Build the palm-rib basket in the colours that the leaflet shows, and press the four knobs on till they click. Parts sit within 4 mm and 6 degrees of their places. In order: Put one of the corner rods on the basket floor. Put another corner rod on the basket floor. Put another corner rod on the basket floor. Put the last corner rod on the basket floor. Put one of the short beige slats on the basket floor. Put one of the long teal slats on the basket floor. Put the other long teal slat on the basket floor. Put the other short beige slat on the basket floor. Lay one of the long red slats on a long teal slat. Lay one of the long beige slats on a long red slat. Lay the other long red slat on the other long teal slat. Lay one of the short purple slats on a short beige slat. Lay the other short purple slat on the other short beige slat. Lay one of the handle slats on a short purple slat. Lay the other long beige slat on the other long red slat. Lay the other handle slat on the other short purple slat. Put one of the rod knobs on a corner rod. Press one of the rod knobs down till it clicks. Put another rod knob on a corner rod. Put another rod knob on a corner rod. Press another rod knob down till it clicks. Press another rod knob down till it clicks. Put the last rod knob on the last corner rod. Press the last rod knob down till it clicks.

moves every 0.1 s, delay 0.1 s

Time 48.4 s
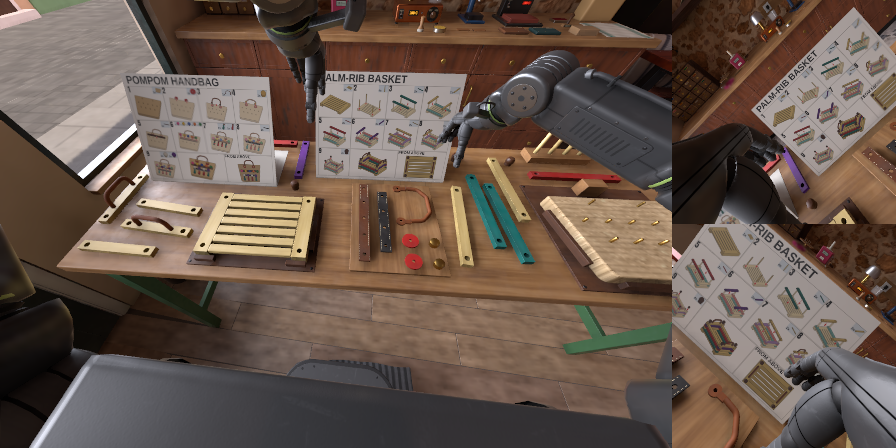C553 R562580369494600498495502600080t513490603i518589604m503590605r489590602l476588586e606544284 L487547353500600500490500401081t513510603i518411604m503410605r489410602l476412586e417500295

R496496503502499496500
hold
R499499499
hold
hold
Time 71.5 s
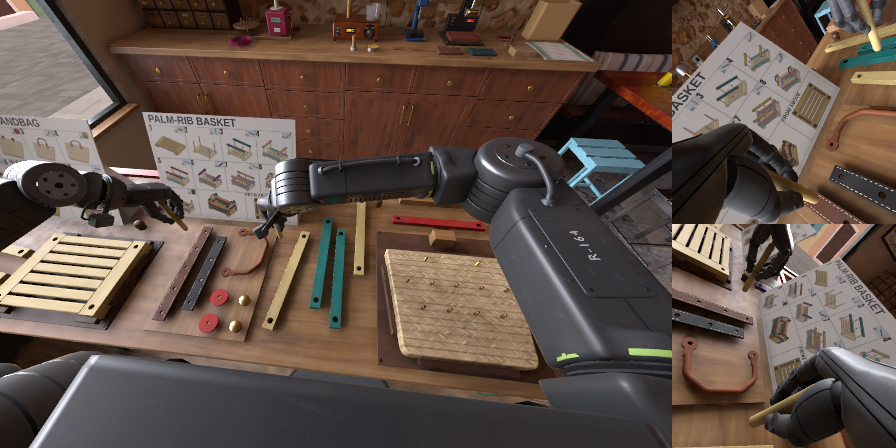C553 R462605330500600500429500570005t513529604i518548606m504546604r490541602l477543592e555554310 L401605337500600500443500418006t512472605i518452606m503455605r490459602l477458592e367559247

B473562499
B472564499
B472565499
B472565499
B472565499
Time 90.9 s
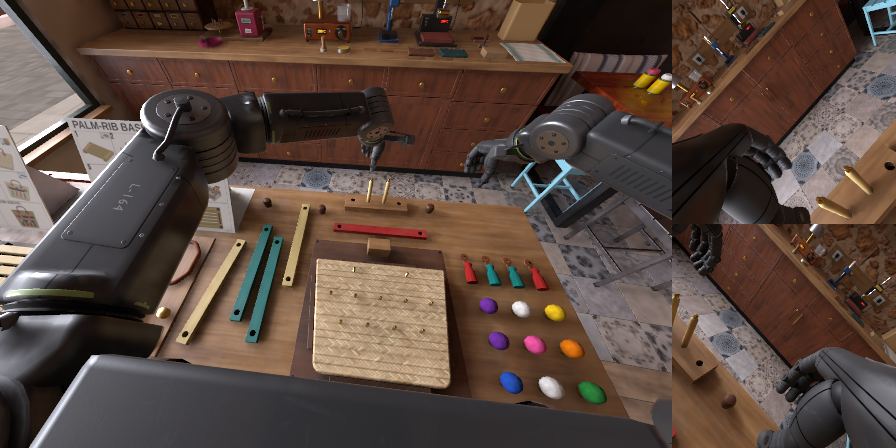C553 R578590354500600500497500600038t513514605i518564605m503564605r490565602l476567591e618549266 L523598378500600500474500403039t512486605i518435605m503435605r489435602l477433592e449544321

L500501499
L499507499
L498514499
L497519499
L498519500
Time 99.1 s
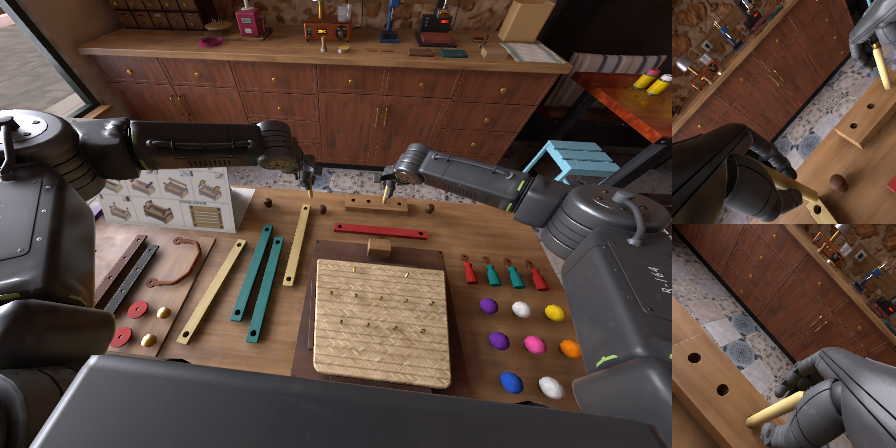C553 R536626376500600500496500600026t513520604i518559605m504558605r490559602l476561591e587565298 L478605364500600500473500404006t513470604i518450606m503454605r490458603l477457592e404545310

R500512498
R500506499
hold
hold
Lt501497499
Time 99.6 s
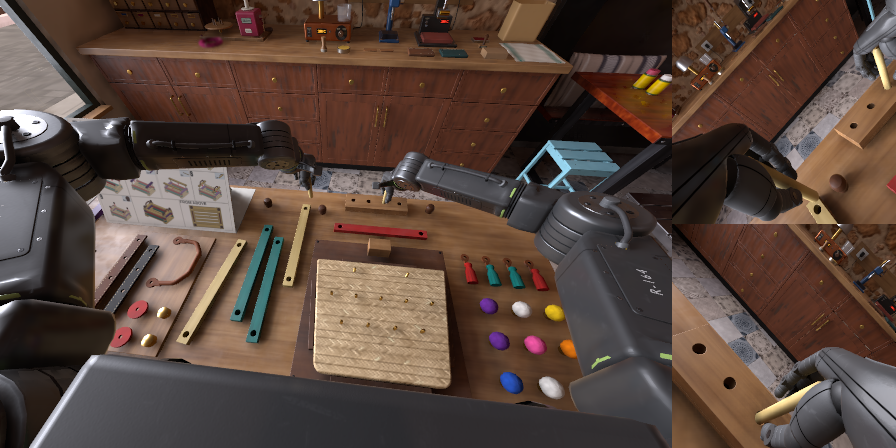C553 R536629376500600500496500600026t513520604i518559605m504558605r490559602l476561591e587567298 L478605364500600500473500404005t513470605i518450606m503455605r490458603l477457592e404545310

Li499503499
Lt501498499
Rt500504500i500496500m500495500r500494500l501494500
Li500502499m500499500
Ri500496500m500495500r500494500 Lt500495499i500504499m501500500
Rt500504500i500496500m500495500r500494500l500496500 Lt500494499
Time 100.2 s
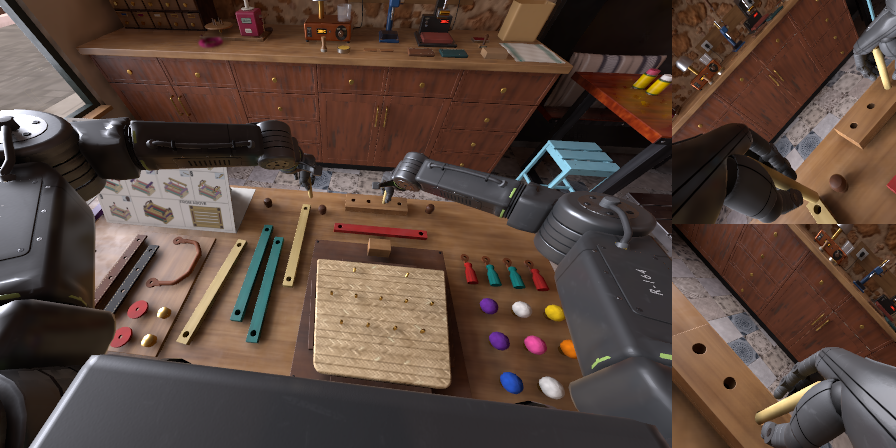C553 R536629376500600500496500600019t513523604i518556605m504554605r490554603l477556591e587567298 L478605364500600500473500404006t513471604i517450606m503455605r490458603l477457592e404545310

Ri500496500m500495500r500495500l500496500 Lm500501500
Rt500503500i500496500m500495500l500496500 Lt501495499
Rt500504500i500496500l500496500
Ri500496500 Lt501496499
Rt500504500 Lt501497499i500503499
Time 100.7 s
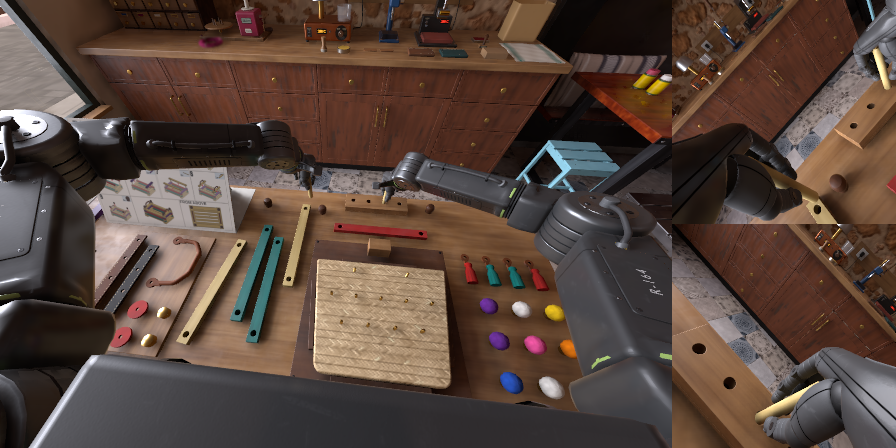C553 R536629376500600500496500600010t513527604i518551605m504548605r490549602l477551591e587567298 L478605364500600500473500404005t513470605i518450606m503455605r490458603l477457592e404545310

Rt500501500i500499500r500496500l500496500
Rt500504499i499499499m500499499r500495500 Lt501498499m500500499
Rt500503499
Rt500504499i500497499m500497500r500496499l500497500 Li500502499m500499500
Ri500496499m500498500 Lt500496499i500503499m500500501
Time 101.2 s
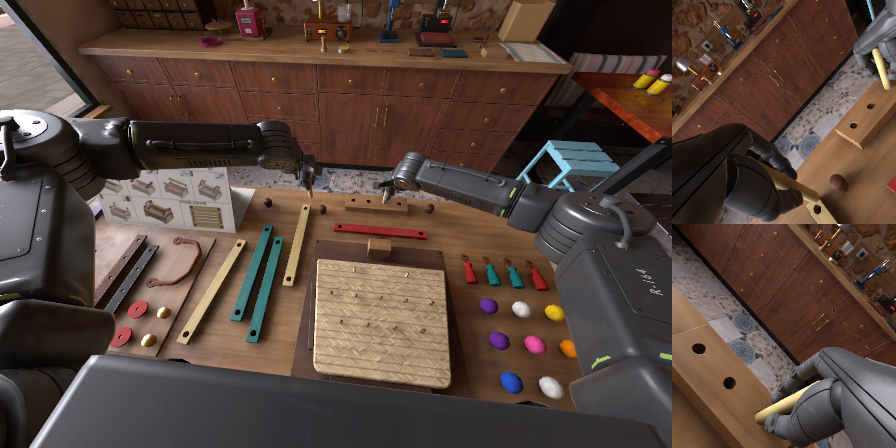C553 R536629376500600500497500600007t513529604i517550605m504547605r490544603l477546591e587567298 L478605365500600500473500404006t513471605i518450606m503455605r490458603l477457592e404545310

Lt501494499i499504499m500501500
hold
Rt501504499
hold
R500498499 L498499498t501496499i500504499
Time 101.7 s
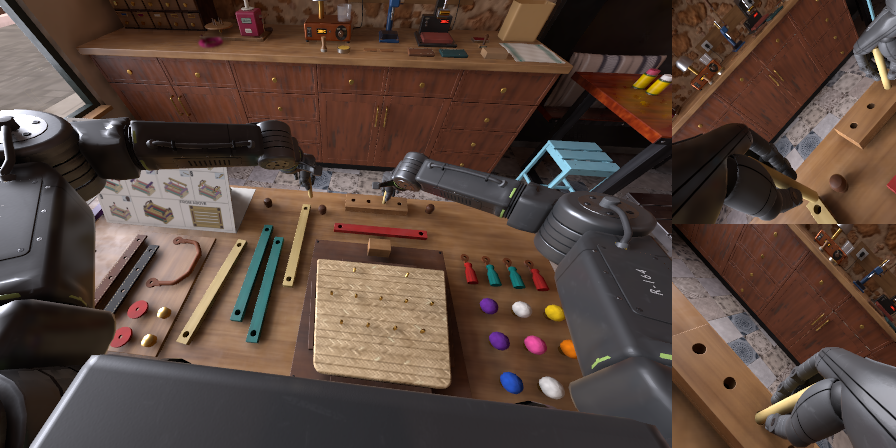C553 R536629376500600500496500600006t512529604i518549605m504546605r490542602l477544591e587567298 L478605364500600500473500404005t513470605i517450606m503455605r490458603l477457592e404545310

R500490499 L491499494500502500500t501497499m500499500
R499480498 L482499489500506500500t500498499i500503499
R497469494500498500500 L468499481500512500500e467498476
R493461488500495500500 L456498474501517500500e456498464
R484457475500491500500e513476496 L449498470501520500500m500501500
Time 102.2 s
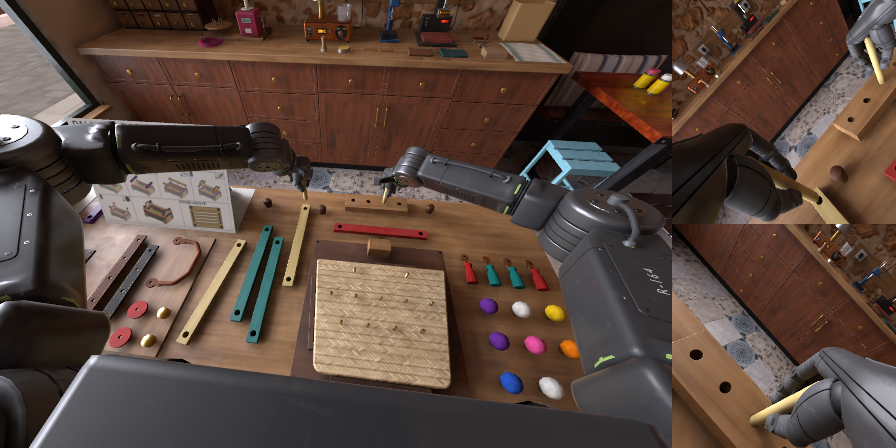C553 R536623376500600500496500600006t513529604i518549605m504546605r490542602l477544591e588563297 L471605361500600500466500406006t513471605i518450606m503454605r490458603l477457592e395544303

R474457461500486500500t501505499i500496499m500499500 L449498470500520500500t501494499i500504499
R466460448500483500500t501506498 L457499475500517500500t501493498i500505498
R462465441499481500500i500495499 L468499481500512500500m500501499
R461471440499481500500t501506498m500498499l500499500 L482500489t501495499
R464479444499483500500 Lt501496499i500504499m500501500
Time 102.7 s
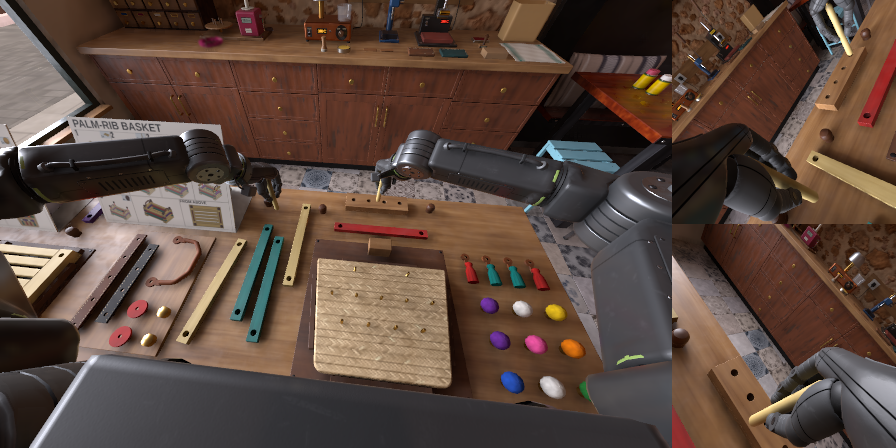C553 R524606359500600501476499597005t513530604i518549606m504545605r490542602l477544591e594555295 L454604351500600501445501417005t513470604i518450605m503455605r490458603l477457592e381545288

R472491456499487500500 L498499498t501495499i499505499
R481502469499491500500
R490506483e498502501 L500499499i499504499
R495504491e499498501 Lt501496499i500504499
Rt501504499m500501500e499497501 Lt501497499
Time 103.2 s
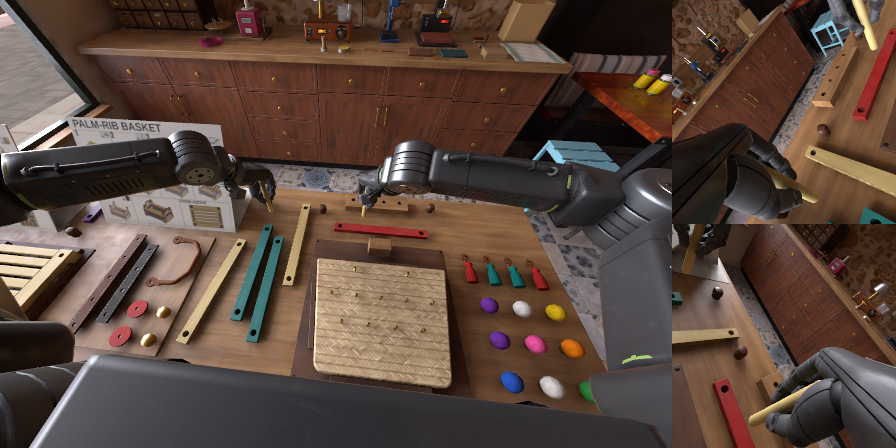C553 R515604345501600501461500592004t513530604i518549606m503544605r490542602l477543591e594555295 L453604351500600501444501417005t512470605i517450606m503455605r490458603l477457592e380545287

R500500498 Li500503499m501500500
Lt501498499
Lm500499500
B500501500
Li500502499 B499505500
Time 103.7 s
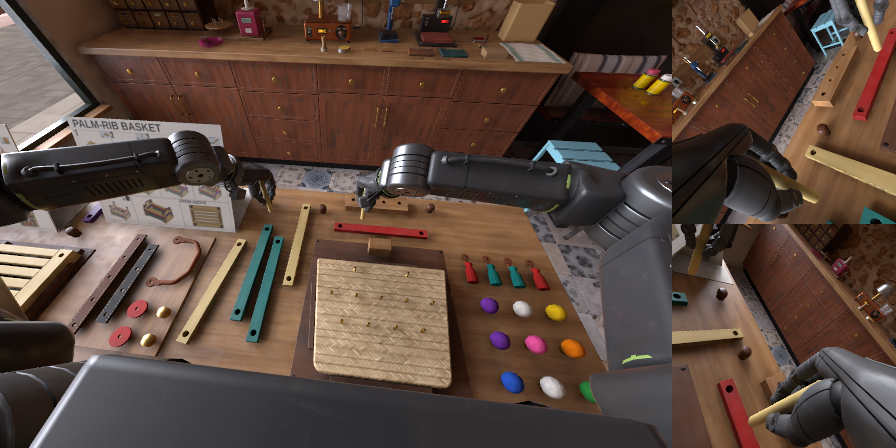C553 R514604344500600500461500592005t513529604i518549606m503545605r490542602l477543591e594554295 L453604351500600500444501417006t513471605i518450606m504455605r490458603l477457592e380546287

Lt501495499i500503499m500501500 B498510500
Rt502505499m500499500 Lt501494499i500504499 B497515500
B496521500
B495527500
Lm500501499 B495531500
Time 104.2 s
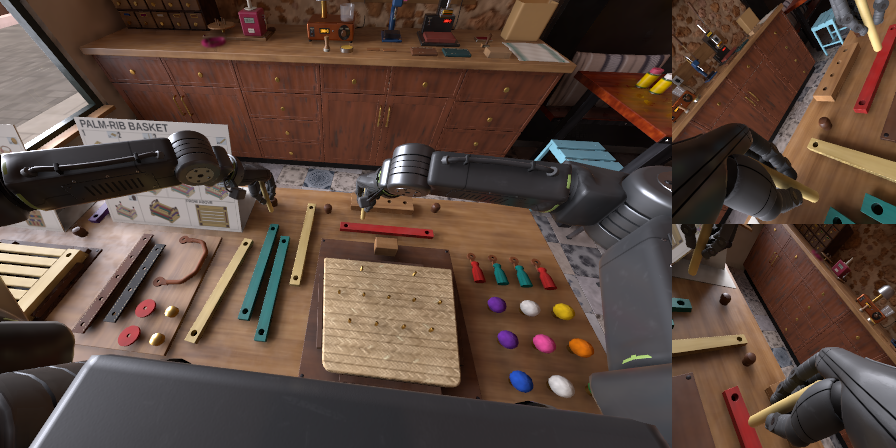C553 R514604344500600500461500592005t513529604i518549606m503545605r490542602l477543591e592554295 L452604351500600501444500417005t513470605i518450606m503455605r490458603l477457592e378546287

Lt500496499 B494536500
Lt500497499i499504499 B493541500
Li499503499m500499500 B491545500
Lt501498499 B491549501
B490553501
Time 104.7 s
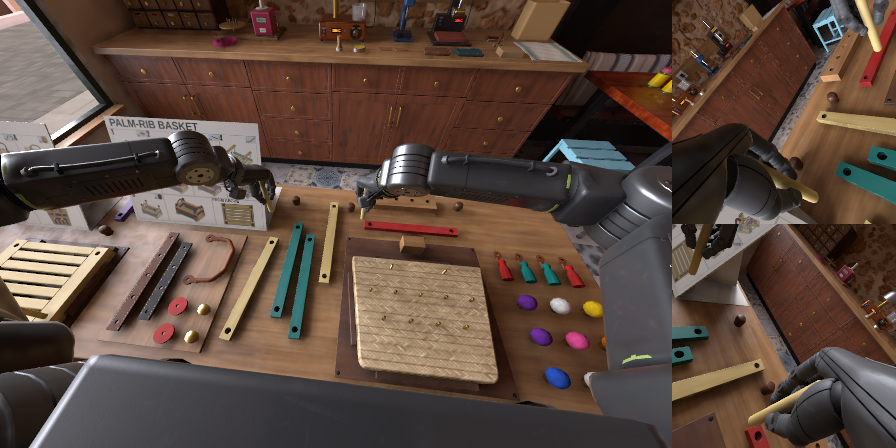C553 R514604344500600500461500592005t513529604i518549606m503545605r490542602l477543591e591554295 L452604351500600500444500417005t513470605i517450606m503455605r490458603l477457592e377546286

B490557500
Lt501496499i500503499 B489560500
Lt501494499i500504499m500502500 B488563500
B488566500
B488568500
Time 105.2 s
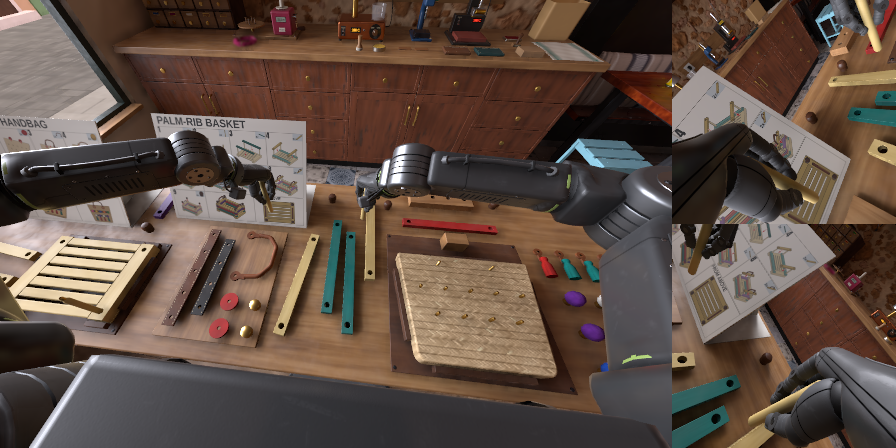C553 R514604344500600500461500592005t513529604i518549606m503545605r490542602l477543591e590554295 L452604351500600500444500417005t513470605i518450606m503454605r490458603l477457592e376546287

B487569500
Lt500496499 B486570500
Li500504499m501500500 B487572500
Lt500497499 B487573501
Li500503499m500499500 B487573501
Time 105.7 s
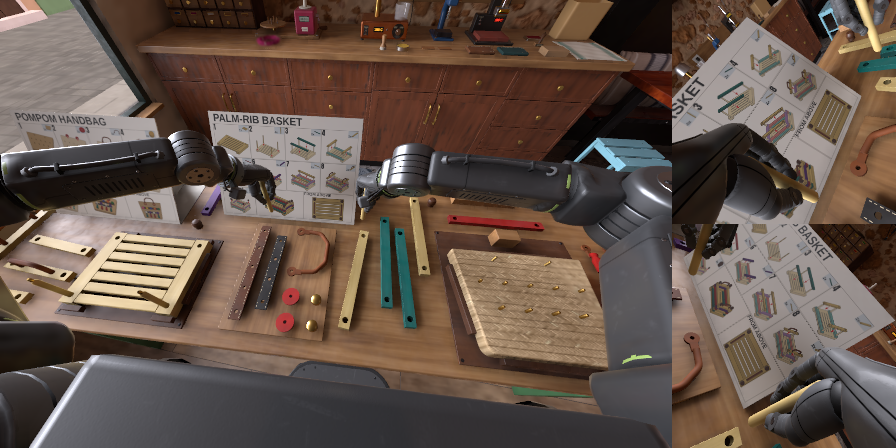C553 R514604345500600500461500592005t513529604i518549606m503545605r490542602l477543591e590554295 L452604351500600501444501417005t513470605i518450606m504455605r490458603l477457592e376546287

Lt501498499 B487572500
B487571500
B487570500
Lt500498500 B487569500
Lm500501500 B488567500
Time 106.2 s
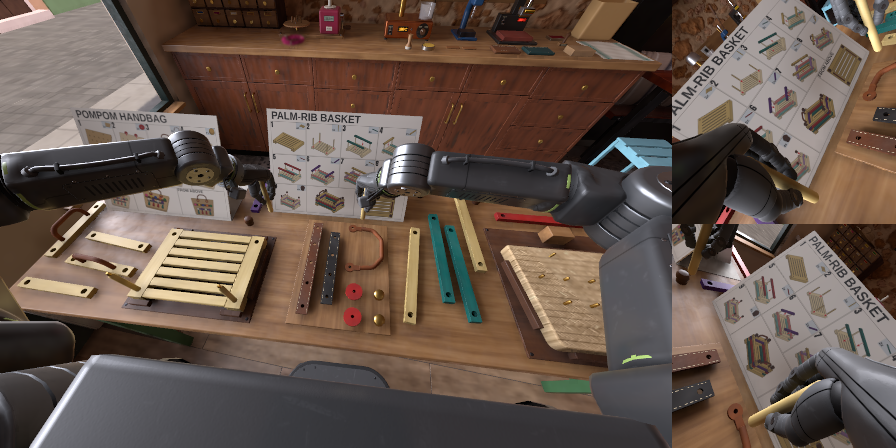C553 R514604344500600500461500592005t513529604i518549606m503545605r490542602l477543591e591554295 L453604351500600501444501417006t513471605i518450606m503454605r490458603l477457592e377546287

Lt500497499 B488565501
B488562501
B489559500
B490556500
B490552500
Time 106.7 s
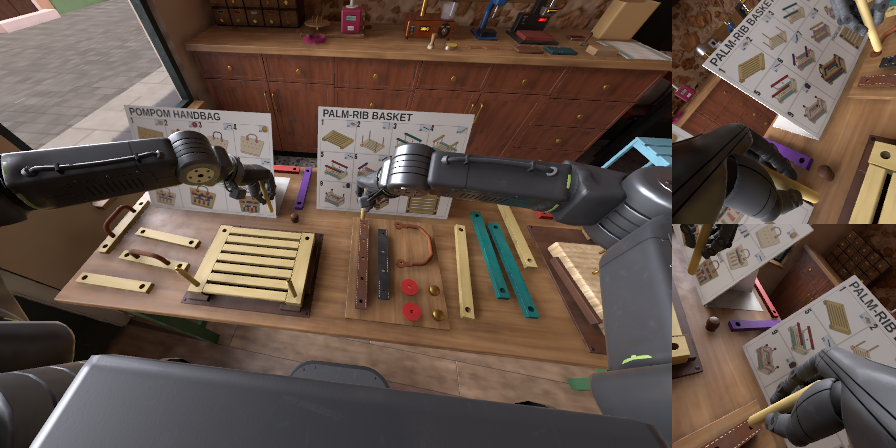C553 R514604345500600500461500592005t513529604i518549606m503545605r490542602l477543591e592554295 L453604351500600501444501417006t513471605i518450606m503455605r490458603l477457592e378546287

B491548500
B492544500
Lt501496499 B493539500
B494534500
B495530500
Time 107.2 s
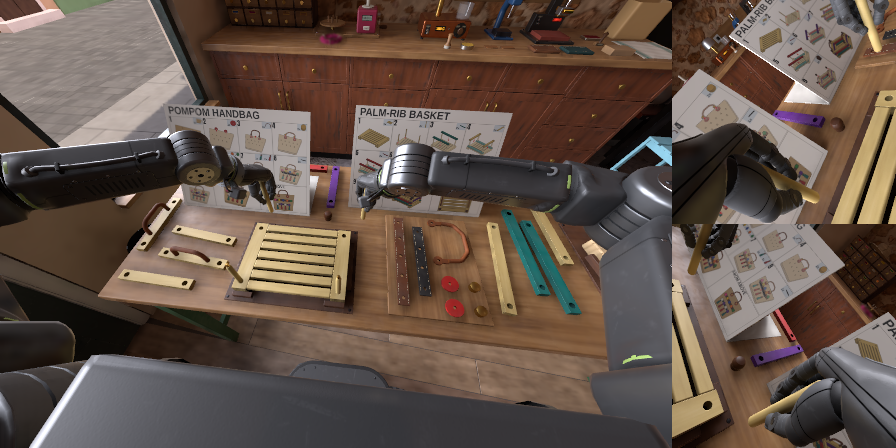C553 R515604345500600500461500592005t513529604i518549606m503545605r490542602l477543591e593554295 L453604351501600501444501417006t513471605i518450606m503455605r490458603l477457592e379546287

B496525500
B496519500
B497514500
B498509500
hold
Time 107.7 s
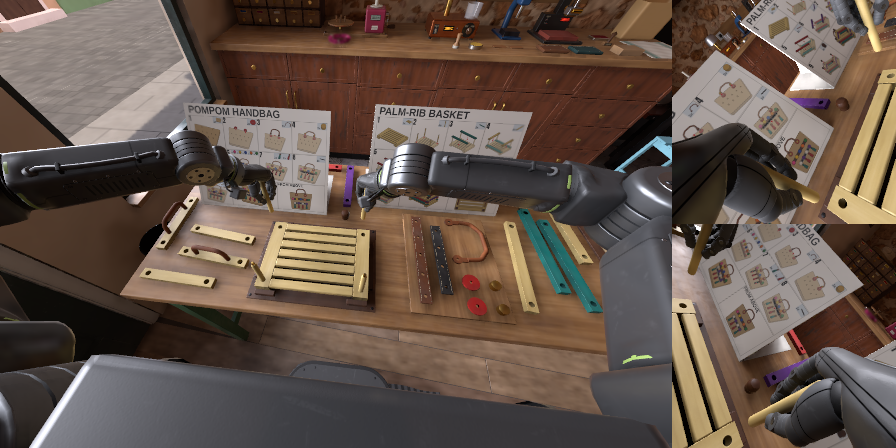C553 R515604345500600500461500592005t513529604i518549606m503545605r490542602l477543591e595554295 L453604351500600501444501417006t513471605i518450606m503455605r490458603l477457592e380546287

hold
hold
hold
hold
R500500499 L500501499
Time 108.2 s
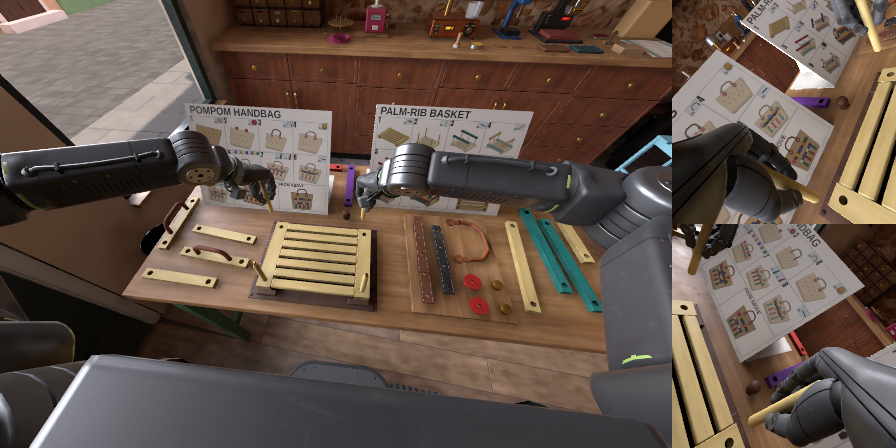C553 R514604344500600500461500592005t513529604i518549606m503545605r490542602l477543591e594554295 L452604351500600500444501417006t513471605i518450606m503455605r490458603l477457592e380546287

R502508498 L502507499
R505517498 L505516499
R507528497500501500500 L507528499500501500500
R508535497 L509535499500502500500
R507534497 L508534499
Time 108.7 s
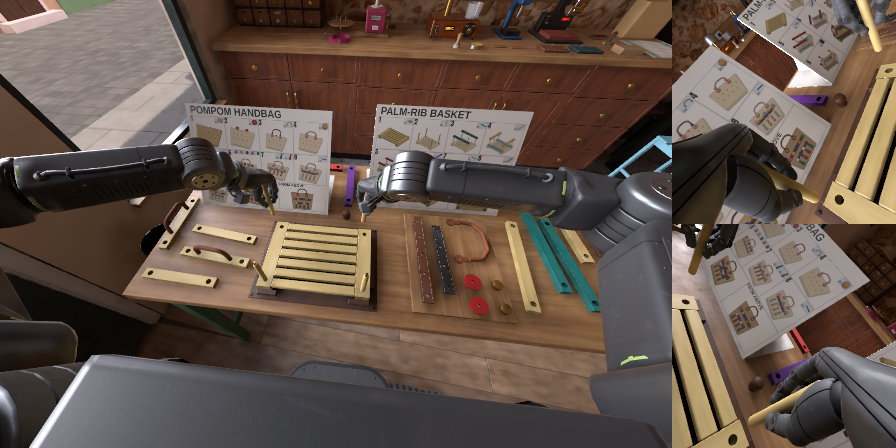C553 R516610344500600500462500592005t513529604i518549606m503545605r490542602l477543591e595559294 L454610351500600500443501418006t513471604i518450606m503455605r490458603l477457592e382548289

R506528497500501500500 L506528498
R504517497 L504517498t501497500
L502508498500500500500
hold
hold
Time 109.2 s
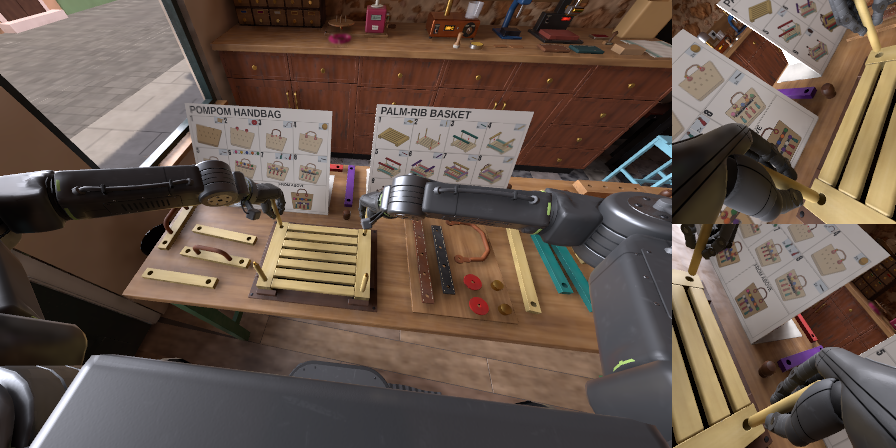C553 R517619343500600500463500593005t513529604i518549606m503545605r490542602l477543591e595563293 L456619351500600500442500418006t513471605i518450606m503455605r490458603l477457592e383551291

hold
Lt500497499i500502499
R501501500 L501500498
R501502500 L501502498
R501505500 L501504498
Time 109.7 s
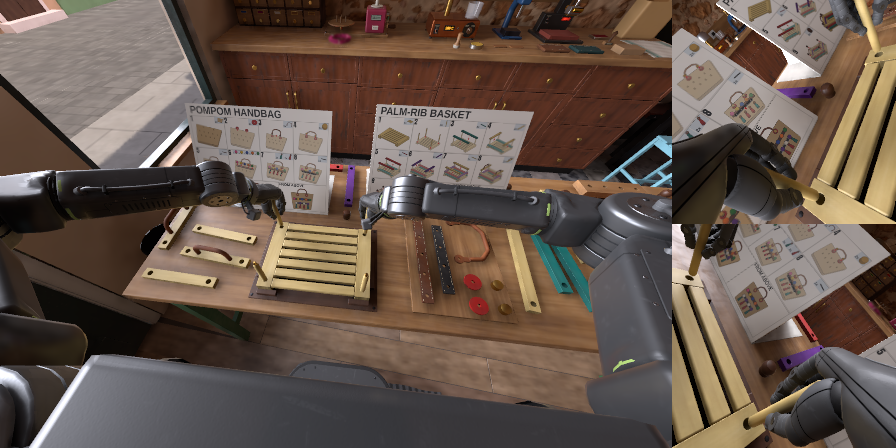C553 R517619344500600500463500593005t513529604i518549606m503545605r490542602l477543591e595563293 L456619351500600500442500418006t513471605i518450605m503455605r490458603l477457592e383551292

R500505499 L501505498
R500505499 L500504498
L500503499
R500503499 L500502499
L501502499
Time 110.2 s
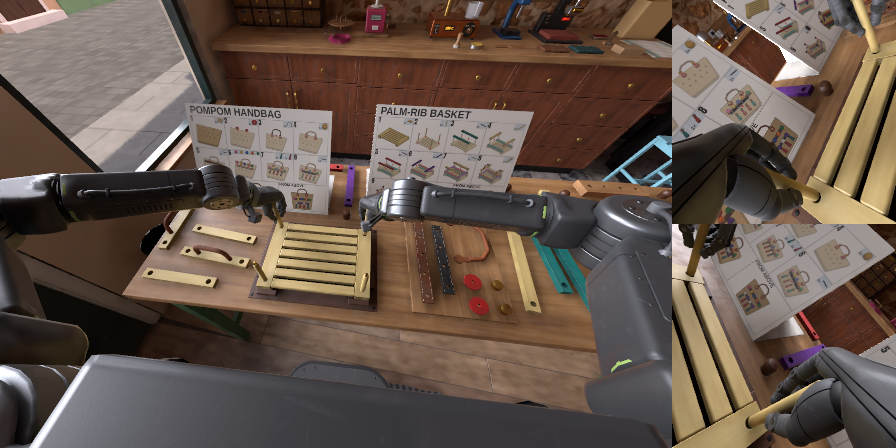C553 R517621344500600500463500593005t513529604i518549606m503545605r490542602l477543591e595564293 L456621350500600500442500418006t513471605i518450605m503455605r490458603l477457592e383552292

R501502499 L501502499
R501502499 L501502499
R501502499 L500502499
R501502499 L500502499
R500502499 L500502499
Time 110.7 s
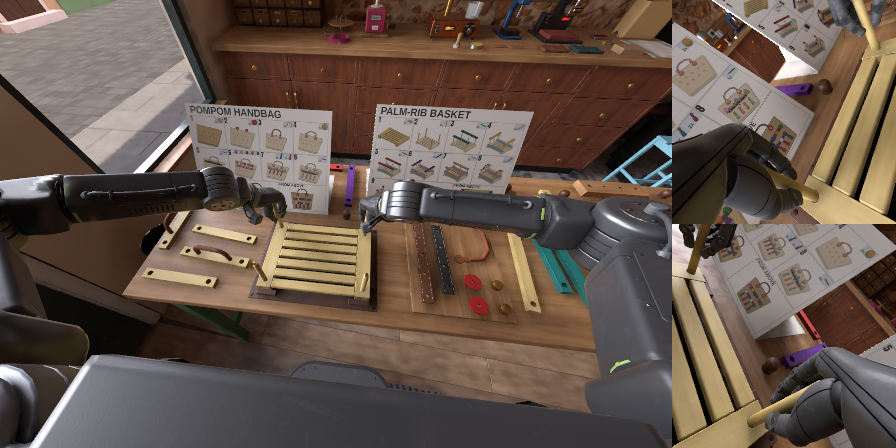C553 R517622344500600500463500593005t513529604i518549606m503545605r490542602l477543591e595565293 L456622350500600500442500418006t513471605i518450605m503455605r490458603l477457592e384552292

R500503499 L501502499
R500503499 L501503499
R501504499e499499501 L501504499
R501505499 L501505499
R500506499 L501506499
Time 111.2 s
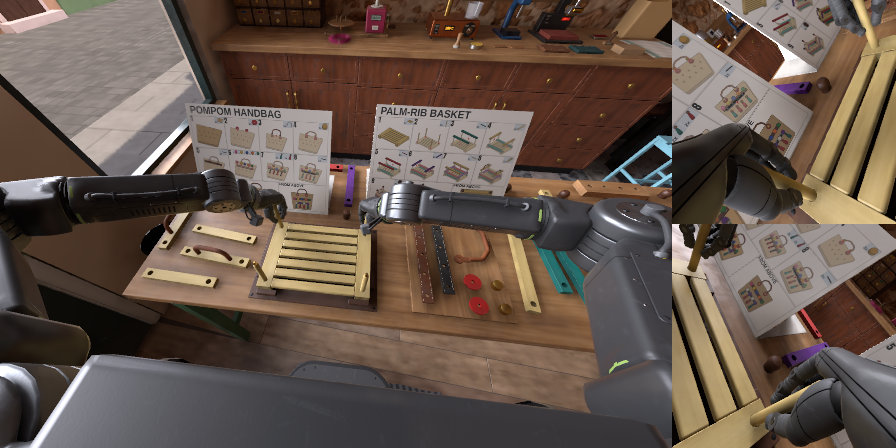C553 R517624344500600500463500593005t513529604i518549606m503545605r490542602l477543591e595565293 L456624351500600500442500418006t513471605i518450605m503455605r490458603l477457592e384553292

R500507499 L500506499
R500507499 L500506499
R500507499 L500507499
R500506499
L501503500
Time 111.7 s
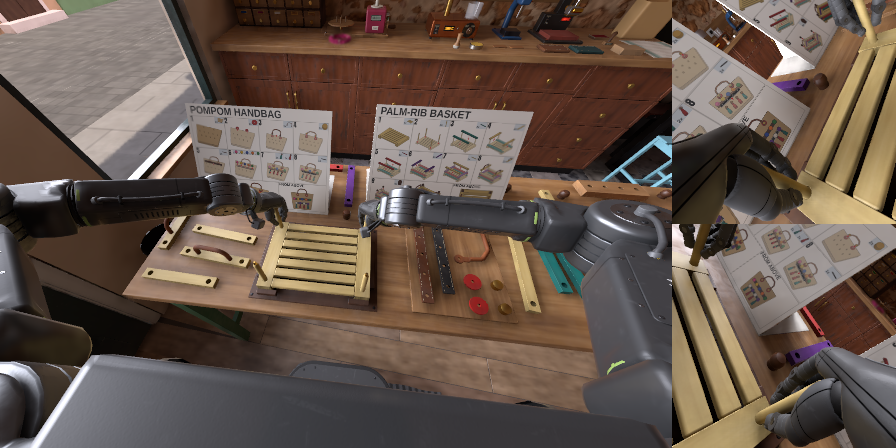C553 R517627344500600500463500593005t513529605i518549606m503545605r490542602l477543591e594567293 L456627351500600500442500418006t513471605i518450605m503455605r490458603l477457592e384555293

R501499499t501504499 L501498499
hold
L500498499
hold
hold
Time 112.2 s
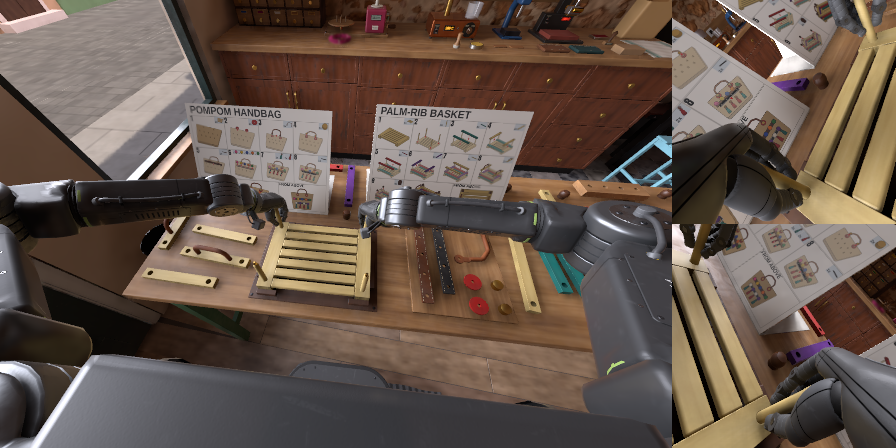C553 R517627344500600500463500593005t513529605i518549606m503545605r490542602l477543591e595567293 L456627350500600500442500418006t513471605i518450605m503455605r490458603l477457592e384554293

hold
R500498499t500503499i499497499 L501499499t500498500i500501500
Rt500501500i500499500 L501498499t500499500
R500497499t500499500i500501500m500501500r500501500l500501500 L501497499t500501500i500499500m500499500r500499500l500499500
R500495499t500499500i500502500m500502500r500502500l500502500 L500495499t500502500i500499500m500498500r500498500l500498500
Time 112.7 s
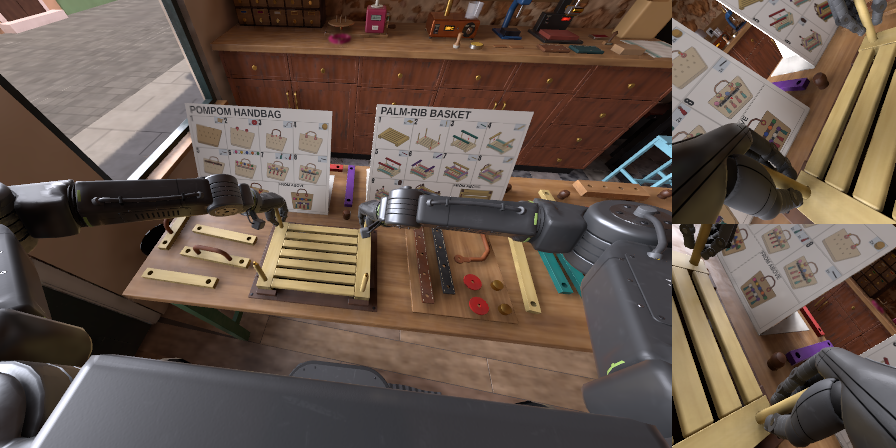C553 R517626344500600500463500593007t513528605i518549606m503545605r490542602l477543591e595566293 L456627351500600500442500418007t513471605i518449606m503455606r490458603l477457592e384554293

R501486499t500498500i500502500m500503500r500503500l500503500 L500486499t500502500i500498500m500497500r500497500l500497500
R501475499t500497500i500503500m500503500r500503500l500503500 L500474499t500503500i500497500m500497500r500497500l500497500
R501461499t500494500i500506500m500509500r500508500l500506500 L501459499t500506500i500494500m500491500r500491500l500492500
R501450499t500490500i500511500m500514501r500514500l500515501 L500449499t500510500i500489500m500487500r500486500l500485500
R506444498500503500500t500489500i500512500m500514501r500519500l500519500e507469499 L492446498500498500500t500512500i500487500m500486500r500482500l499484501
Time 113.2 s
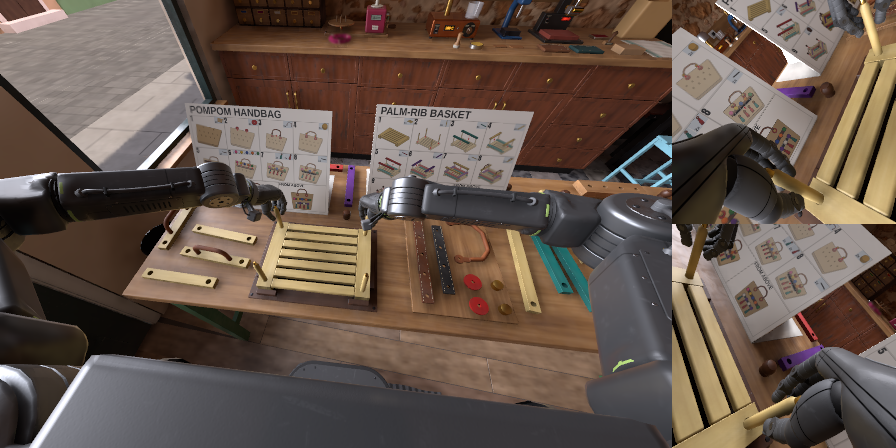C553 R517616344500600500463500593020t513522605i518556606m503554605r489550602l476551592e596561293 L456615351500600500442501418020t512477605i518443606m503446605r489449602l477448592e382550291

R515445497500507500500m500511501l500515500 L480452497500496500500i499492500m500490500r500487500e487484480
R537460494500513500500m500506500l501509499 L460476496500491500500r500492500l500492500
R559477492500520500500 L441503495500486501500
R576496490500526500500 L429526494499482501500l501497499
R583506489500530500500 L425536494499480501500
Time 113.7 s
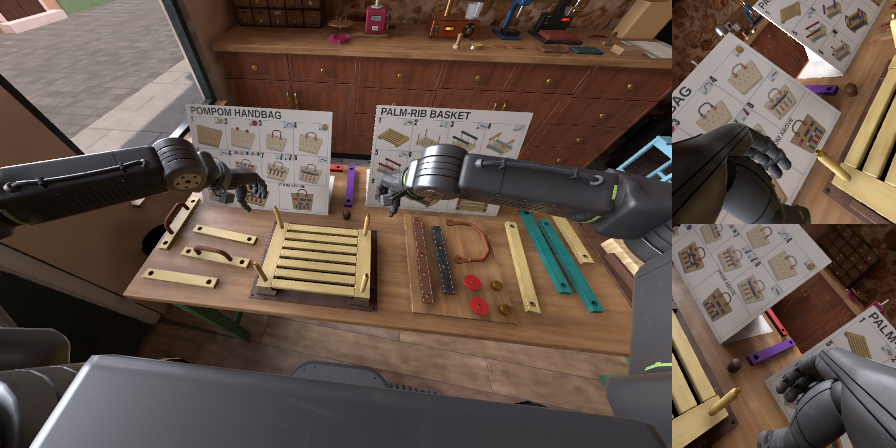C553 R533601342500600501481499598038t513514605i518565606m503565605r489565602l477567591e606553285 L439608350500600500454500411038t512486605i517435606m503436605r489435603l476434592e375550278

R585512489500533500500 L428540494500481501500
R585514489500535500500 L435541494500483501500
R585515489499537499500e525503457 L452538495500487501500
R586515489499539499500e520499461 L469532496500491501500
R586515489499540499500 L485521498
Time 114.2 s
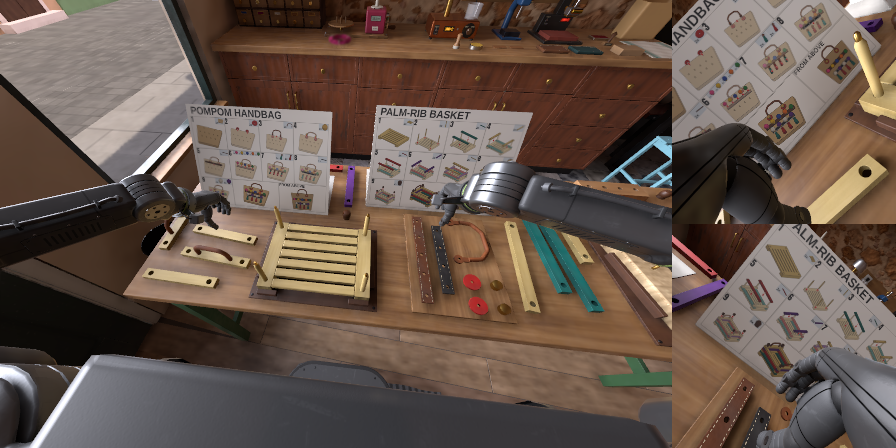C553 R567606338499600500529500596039t513513605i518565606m503565605r489565602l477567591e618555266 L415624348500600500475500403039t512487605i517435606m503436605r489435603l477433592e370554267

R586515489500541499500
R586514488500541499500 L499503499500499500500
R586514488500541499500e508500476 L500500499
R586514488500541499500e506496482
R585514489500540499500e504494488
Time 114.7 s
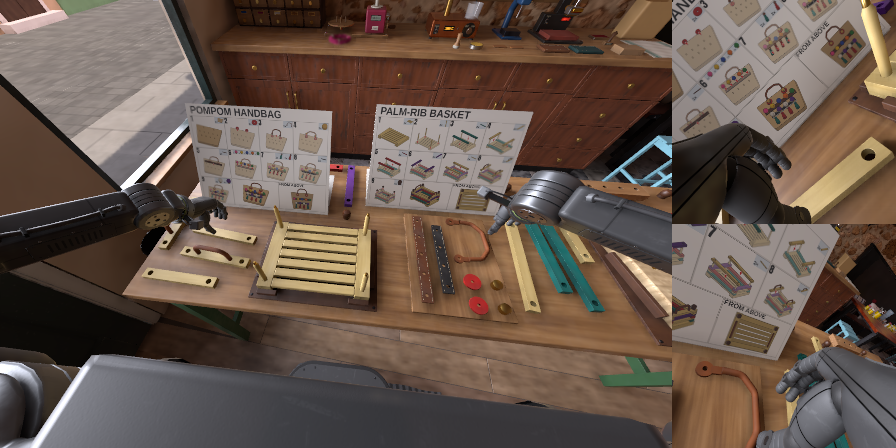C553 R598611334499600500573501569039t513513605i518565606m503565605r489565602l477567591e622555255 L413627348500600500477500403039t512487605i517435606m503436605r489435603l477433592e370554267

R585515489500539499500e502495494
R586514488500537498500
R586514488500535498500
R585515487500533498500
R580516488500530499500
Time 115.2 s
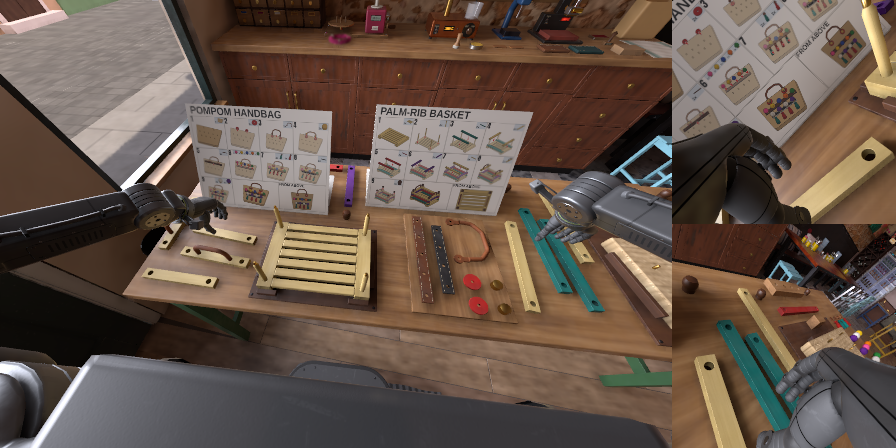C553 R632617330499600500597501523039t513513605i518565606m503565605r489565602l477567591e623554251 L413627348500600500477500403039t512487605i517435606m503436605r489435603l477433592e370554267

R573518490500526499500
R555520492500519499500
R536521494500513498500
R519516496
R508509497501504498500
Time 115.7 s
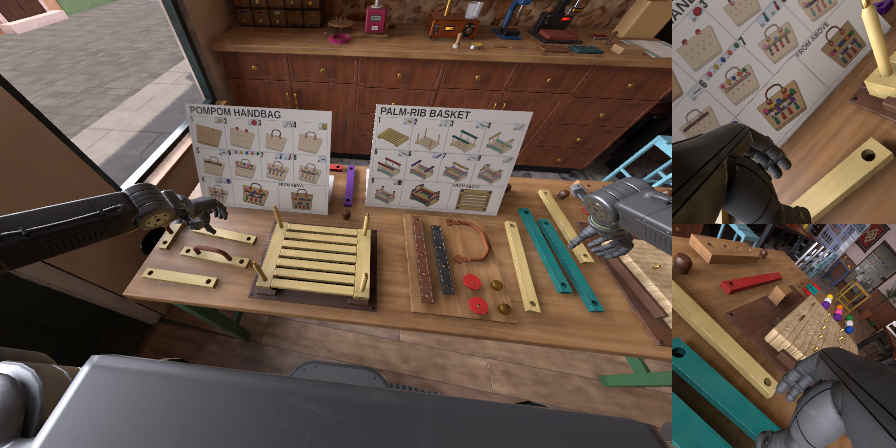C553 R656626327499600500600501493038t513513605i518565606m503565605r489565602l477567591e621557257 L413627348500600500477500403039t512487605i517435606m503436605r489435603l477433592e370554267

R503503498
hold
hold
hold
R500507499t500504500i499498500m500499500r500498500l500498500e499500505 L500507499t500497500i500502500m500502500r500502500l500502500
R500515499499499500500t500509498i499495499m500498499e497502508 L499515499e501501506
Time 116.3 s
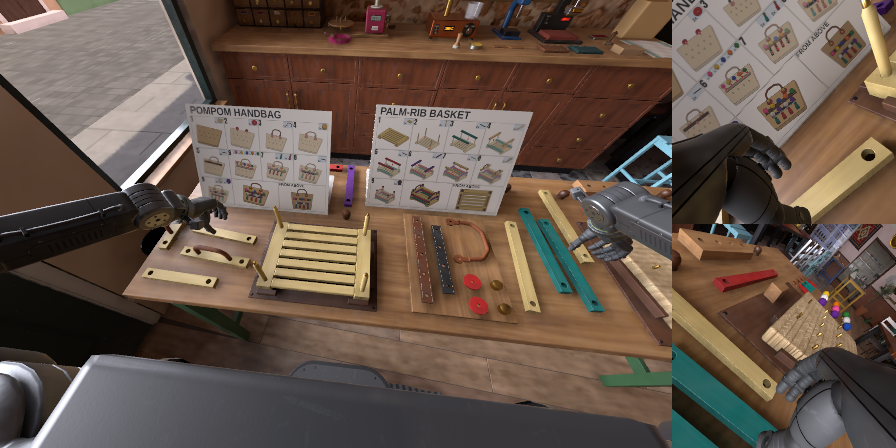C553 R657627327501600501600499491038t513514605i518565606m503565605r489565602l477567591e621558257 L413627348500600500477500403039t512486605i517435606m503436605r489435603l477433592e370554267

R500522499t500502500i500498500m500498500 L499522499e503501511
R500525499 L499524500
R500525499 L500525499
R500524499 L500523499
R499518499 L500519499
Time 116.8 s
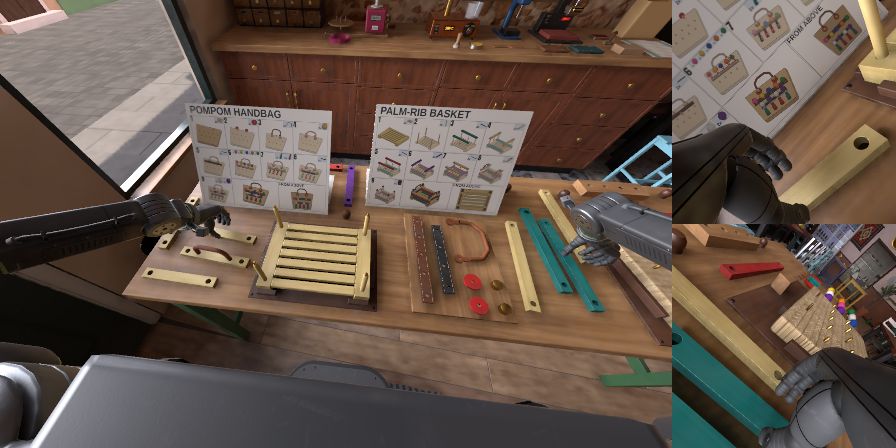C553 R657636327500600499600500492033t513516605i518562606m503563605r490563602l477565591e620560261 L413635348500600500477500403034t512484605i517437606m503438605r489437603l477435592e372555271

R500513499 L499513499
L500507499
R500503499
L500502499
Lt500501499i501501499
